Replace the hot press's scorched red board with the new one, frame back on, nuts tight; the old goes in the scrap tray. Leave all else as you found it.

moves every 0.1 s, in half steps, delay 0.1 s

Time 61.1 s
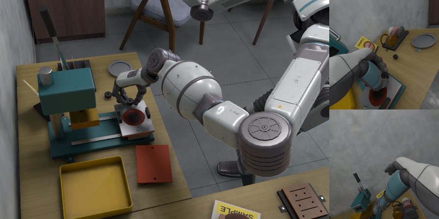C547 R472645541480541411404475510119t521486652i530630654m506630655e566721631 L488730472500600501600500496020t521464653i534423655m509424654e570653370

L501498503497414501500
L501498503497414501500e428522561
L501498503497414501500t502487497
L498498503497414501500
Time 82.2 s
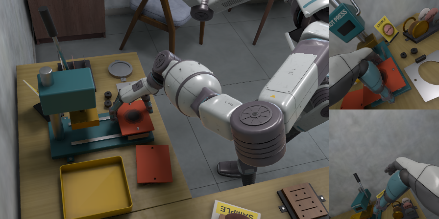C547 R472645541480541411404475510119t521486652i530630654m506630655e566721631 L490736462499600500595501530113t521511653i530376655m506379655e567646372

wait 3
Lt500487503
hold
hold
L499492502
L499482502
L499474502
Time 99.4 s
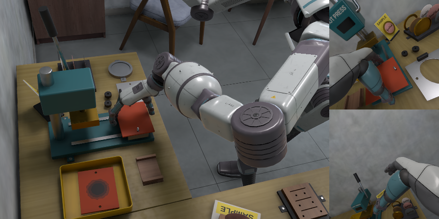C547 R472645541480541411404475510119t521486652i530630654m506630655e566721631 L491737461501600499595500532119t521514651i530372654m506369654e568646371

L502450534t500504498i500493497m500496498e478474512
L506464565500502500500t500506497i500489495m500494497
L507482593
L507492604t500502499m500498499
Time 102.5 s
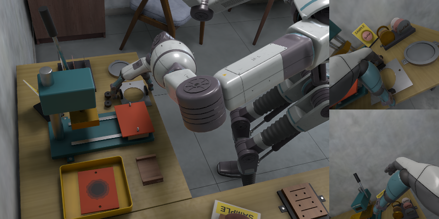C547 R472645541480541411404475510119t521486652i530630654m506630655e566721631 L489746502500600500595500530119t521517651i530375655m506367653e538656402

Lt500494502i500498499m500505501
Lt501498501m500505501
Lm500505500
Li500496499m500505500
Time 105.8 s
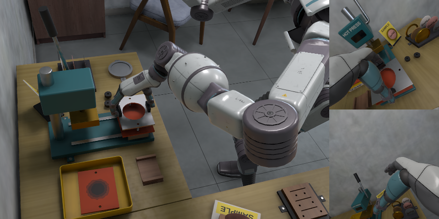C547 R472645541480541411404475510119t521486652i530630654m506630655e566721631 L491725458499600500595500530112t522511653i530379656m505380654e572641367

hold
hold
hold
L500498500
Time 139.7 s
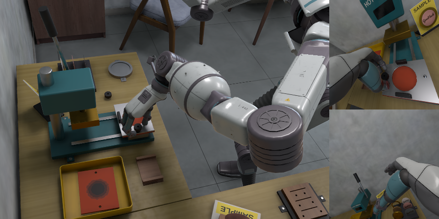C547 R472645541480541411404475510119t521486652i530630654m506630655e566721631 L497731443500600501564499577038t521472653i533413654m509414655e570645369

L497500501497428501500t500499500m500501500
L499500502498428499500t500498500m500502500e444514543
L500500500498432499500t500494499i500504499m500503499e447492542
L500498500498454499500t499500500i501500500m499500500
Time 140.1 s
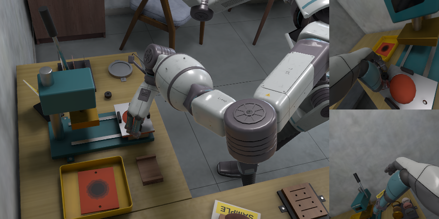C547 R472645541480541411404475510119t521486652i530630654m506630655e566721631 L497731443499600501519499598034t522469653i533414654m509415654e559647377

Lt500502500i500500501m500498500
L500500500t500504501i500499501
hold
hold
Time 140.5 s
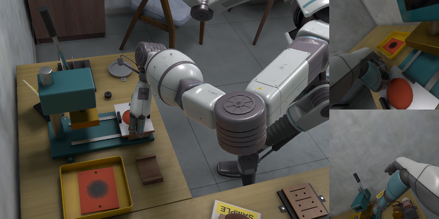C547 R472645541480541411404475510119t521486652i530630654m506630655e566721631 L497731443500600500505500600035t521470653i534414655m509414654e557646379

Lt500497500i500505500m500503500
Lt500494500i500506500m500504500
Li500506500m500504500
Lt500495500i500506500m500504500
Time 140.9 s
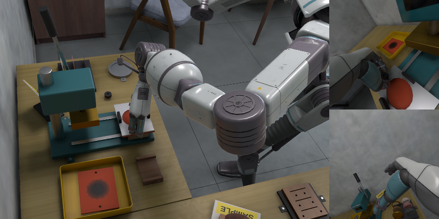C547 R472645541480541411404475510119t521486652i530630654m506630655e566721631 L497731443500600500505500600028t521467653i534419655m509417654e557646379

Lt500501500i500506500m500504501
Li500506500m500504501
Li500501499m500505500
Lm500506499
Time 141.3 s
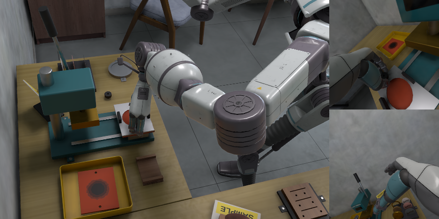C547 R472645541480541411404475510119t521486652i530630654m506630655e566721631 L497731443500600500505500600024t521467653i534424656m509422655e557646379

Lt500498500i500503499m500501499
Lt501492498i499507499m500503498
Lt501485497i499510498m499506497
hold
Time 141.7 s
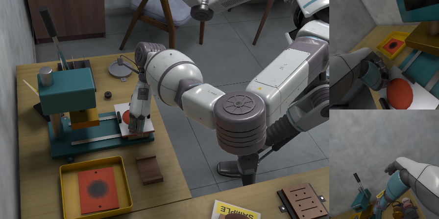C547 R472645541480541411404475510119t521486652i530630654m506630655e566721631 L497731443500600500505500600021t522466653i534425655m509423654e557646379

L500500500500520500500t501487497m499507498
L500500500501554498500t501487497e529478473
L503500499501582498500m500508497
L503500499502594501500t501485496i498509497
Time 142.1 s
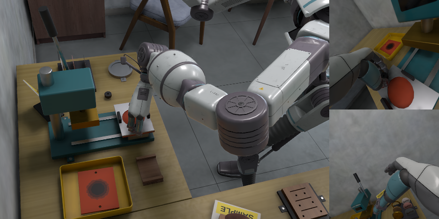C547 R472645542480541411404475510119t521486652i530630654m506630655e566721631 L496731443501600500528500596019t522465653i535427655m508424654e562643375

L503500499502596501500t501483495m500509496
L504500498502596501500t501482495i497510497e595484440
L504500498502596501500
L504500498502596501500
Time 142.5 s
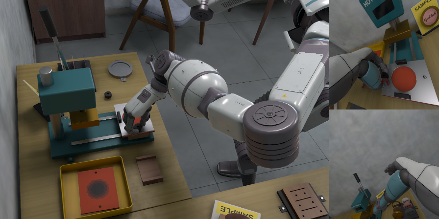C547 R472645541480541411404475510119t521486652i530630654m506630655e566721631 L497731443501600499582500558019t523464653i534426655m509424654e579640364

L502500497503596499500t500482495i498511496m500508497e595490456
L502500497504594500500
L502502497504588500500
L503502495504578500500
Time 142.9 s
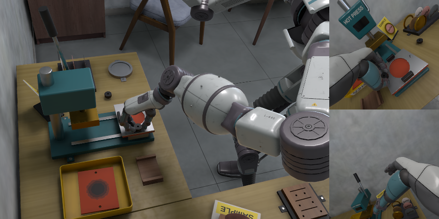C547 R472645542480541411404475510119t521486652i530630654m506630655e566721631 L497731443500600499600500495019t523464653i534426655m509424654e595639357

L502502497504572498500e524482492
L500500496503552499500e508478498
hold
L500500496501506498500t499483495i498512496
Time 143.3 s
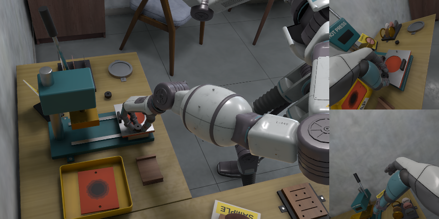C547 R472645542480541411404475510119t521486652i530630654m506630655e566721631 L497731443499600499589500454018t523464653i534425655m509424654e598635356

L500500496501500498500
hold
Lt499488497i498508498m500506498
Lt500497499i499502499m500502499
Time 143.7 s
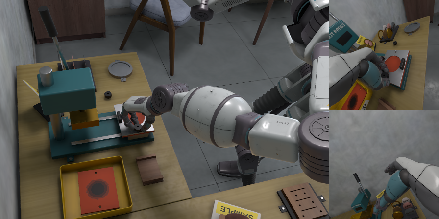C547 R472645542480541411404475510119t521486652i530630654m506630655e566721631 L497731443500600500588500453019t523464653i535425655m509423655e598635356

L499498497t500501500i500499500m500499500
hold
L499496497t500501500
Li499500500m500499500
L501494498t500503500i499497500m500497500
L500488500t499507500i499492499m500492499
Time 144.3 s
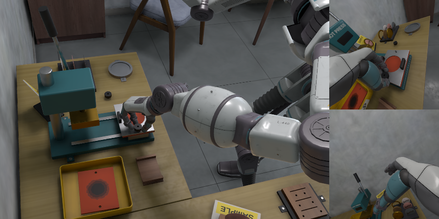C547 R472645541480541411404475510119t521486652i530630654m506630655e566721631 L497730442500600500588500453023t523465653i535422656m509421655e598635356

L500480500i499489498m500492499
L500476500t499503500i499492499m500495500
L500476500t499500500i499497500
L500484500t499499500i500501500
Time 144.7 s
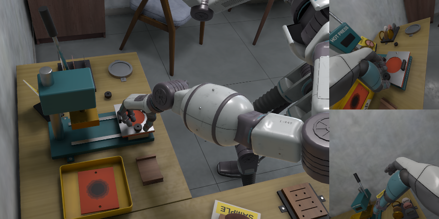C547 R472645541480541411404475510119t521486652i530630654m506630655e566721631 L497726442500600500588500453038t522471653i534412654m509413654e599634355

Li500502500
hold
hold
L500516500500484500500
L500530500500468500500
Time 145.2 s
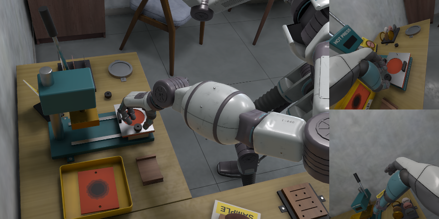C547 R472645541480541411404475510119t521486652i530630654m506630655e566721631 L497725442500600500589500454037t521471653i534414654m509414655e599635355

L502534501500460500500e482508505
L500522500500458500500
L499512502497444501500
L501504503497426501500
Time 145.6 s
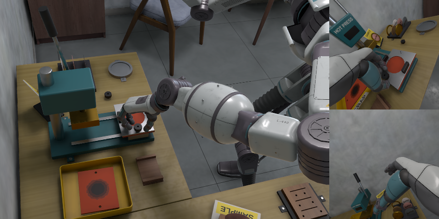C547 R472645541480541411404475510119t521486652i530630654m506630655e566721631 L497731442501600501598499481037t521471653i534414654m509414655e595637357

L501500503499412502500e436510526
L499500502499406502500
L497500501497402501500e401504548
L499500502497402498500
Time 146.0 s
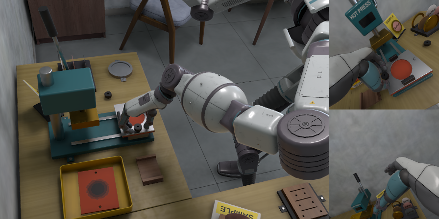C547 R472645541480541411404475510119t521486652i530630654m506630655e566721631 L497731443500600502591500541037t521471653i534414654m509414655e581639363

L498498503497402498500
L501502503497402498500e401514565
L501500503497400498500
L499500502495402497500e421512561
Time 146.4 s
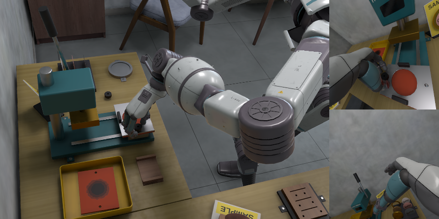C547 R472645541480541411404475510119t521486652i530630654m506630655e566721631 L497731443499600502545499589037t521471653i534414654m509414655e563641374

L499500502496428495500e442500546
L499500502498466496500
L502500501
hold
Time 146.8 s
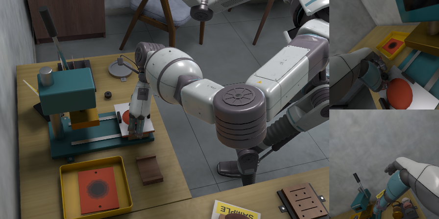C547 R472645542480541411404475510119t521486652i530630654m506630655e566721631 L496731443500600501505499600036t521470653i534414654m509414655e556641380

hold
hold
hold
hold
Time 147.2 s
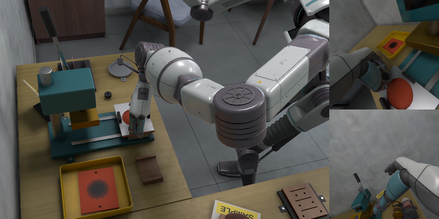C547 R472645541480541411404475510119t521486652i530630654m506630655e566721631 L497731443500600500505500600036t521470653i534414654m509414655e556641380

hold
L500500500m500501500
Lt500496500i500503500m500505500
Lt500495500i500504500m500505500
Li500504500m500505500
Lt500496500i500504500m500506500
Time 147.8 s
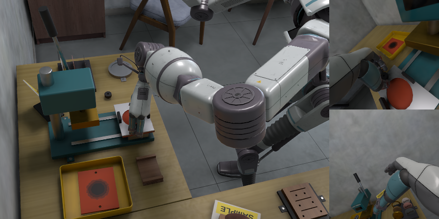C547 R472645541480541411404475510119t521486652i530630654m506630655e566721631 L497731443500600500505500600029t522467653i534417654m509418655e556641380

Lt500496500i500504500m500505500
Lt500501500i500504500m500506500
Li500504500m500501499
Li500504500
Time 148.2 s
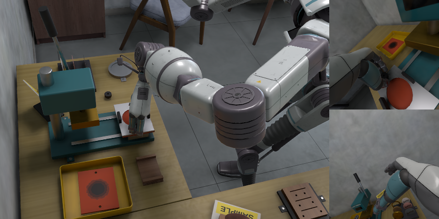C547 R472645541480541411404475510119t521486652i530630654m506630655e566721631 L497731443500600500505500600024t522466653i534422654m509422655e556641380

L500502500i500504500
Lt500498500i499500500m500502500
Lt501491498i499503499m499505499
Lt501488497i499504498m499506498
L500500500500526500500
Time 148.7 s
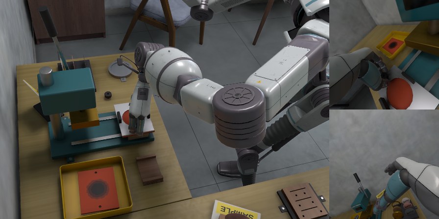C547 R472645541480541411404475510119t521486652i530630654m506630655e566721631 L497731443500600500505500600021t522465653i533424654m509423655e556641380

L500500500500562500500t500488497i500505498m500506497
L501500498502588501500t500486496i499506498m500507497
L501498498502596501500t501484496i499507498m500508497e572478446
L501498498502596501500t501482495i499507498
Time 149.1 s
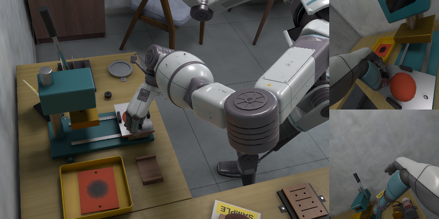C547 R472645542480541411404475510119t521486652i530630654m506630655e566721631 L497731443501600500554500584019t522464653i533425654m509424654e565639372

L501500498502596501500t500481495i499508498m500509497
L501500498502596501500
L502500497503596502500e602492449
L502500497504596500500m499509496
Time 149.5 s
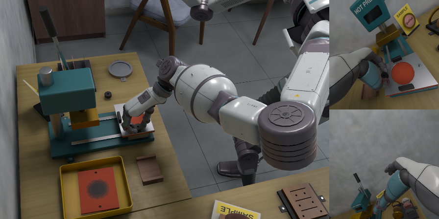C547 R472645541480541411404475510119t521486652i530630654m506630655e566721631 L497731443501600499595500532019t523463653i534425654m509424654e583637362

L502500497504594500500
L499500497503586499500
L499500497503574499500e537486486
L499502497503566499500
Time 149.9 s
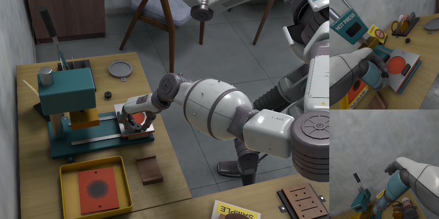C547 R472645541480541411404475510119t521486652i530630654m506630655e566721631 L497731443501600498596499473018t523463653i534424654m509424654e595635357

L499500497504548500500t498482495i498509497
L499500497504524500500
hold
L499500497500500500500
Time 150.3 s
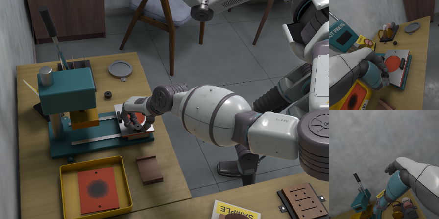C547 R472645541480541411404475510119t521486652i530630654m506630655e566721631 L497731443500600500588500453018t523463653i533424654m508424654e597633356

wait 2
Lt498488496i499506498m500506497
L499498497t499496499i500502499m500502499
Lt500501500i500499500m500499500e507510497
L499496497
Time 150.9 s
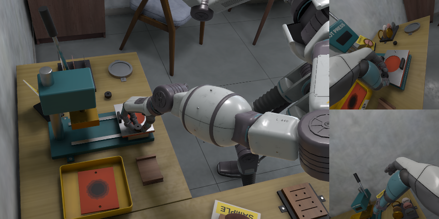C547 R472645542480541411404475510119t521486652i530630654m506630655e566721631 L497731443500600500588500453020t523463653i534423654m509423654e597634356

L499496497t500501500
L498494499i499500500m500499500
L498488499t500504500i499498500m500497500
L500480500t499506500i500492500m500492500
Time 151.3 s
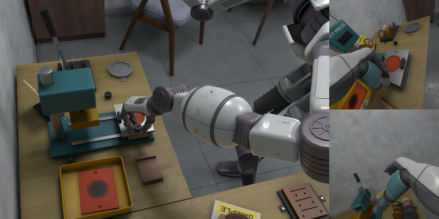C547 R472645541480541411404475510119t521486652i530630654m506630655e566721631 L497730442500600500588500453023t523465653i533421655m509422654e598635356

L500476500t499506500i500491499
L502474501t499503500i500494500
L500482500i500499500
Lt499500500
